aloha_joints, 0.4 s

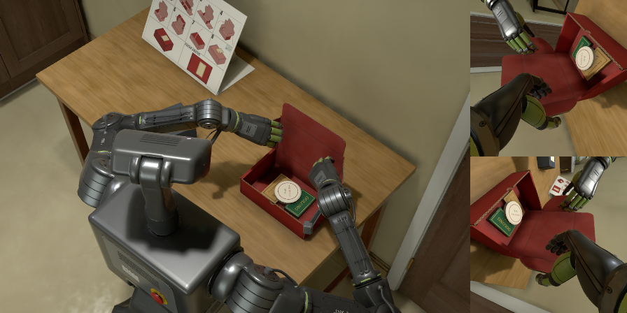R joints 43 47 -47 123 41 -59 -29, 511 -136 182, 69 -16 -71, 23 97 2, 59, tips 15 6 124, 21 79 126, 4 80 125, -12 80 122, -27 81 109. L joints 49 43 -50 116 50 -57 -39, 529 106 183, 70 7 -71, -10 99 0, 57, tips 15 -7 124, 21 -79 125, 4 -78 125, -12 -79 122, -27 -81 109. Torso joints 434. Base. Camera -356 -499 1497, 47 38 -80, 62 -79 -1
[0.847, 0.751, -0.866, 2.032, 0.866, -0.997, -0.680, 0.59, 0.015, -0.007, 0.124, 0.021, -0.079, 0.125, 0.004, -0.078, 0.125, -0.012, -0.079, 0.122, -0.027, -0.081, 0.109, 0.759, 0.824, -0.814, 2.152, 0.723, -1.035, -0.507, 0.61, 0.015, 0.006, 0.124, 0.021, 0.079, 0.126, 0.004, 0.080, 0.125, -0.012, 0.080, 0.122, -0.027, 0.081, 0.109, 0.434, 0.000, 0.000, 0.000]

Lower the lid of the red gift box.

[0.884, 0.822, -0.784, 2.086, 1.061, -1.089, -0.584, 0.53, 0.015, -0.014, 0.124, 0.021, -0.079, 0.126, 0.004, -0.079, 0.125, -0.012, -0.080, 0.122, -0.028, -0.081, 0.110, 0.795, 0.898, -0.722, 2.217, 0.934, -1.123, -0.405, 0.52, 0.015, 0.014, 0.125, 0.021, 0.079, 0.126, 0.004, 0.080, 0.126, -0.012, 0.081, 0.122, -0.027, 0.082, 0.109, 0.434, 0.000, 0.000, 0.000]
